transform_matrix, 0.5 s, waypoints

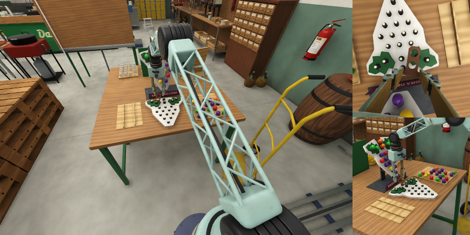R 1065 106 922, -1 0 -100, 32 95 0, 59. Camera 59 191 1591, 69 -17 -70, -23 -97 0
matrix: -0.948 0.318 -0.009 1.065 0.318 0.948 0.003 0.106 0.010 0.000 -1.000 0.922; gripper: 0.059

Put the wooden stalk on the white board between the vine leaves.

matrix: -0.998 0.062 0.000 1.080 0.062 0.998 -0.002 0.067 0.000 -0.002 -1.000 0.907; gripper: 0.049
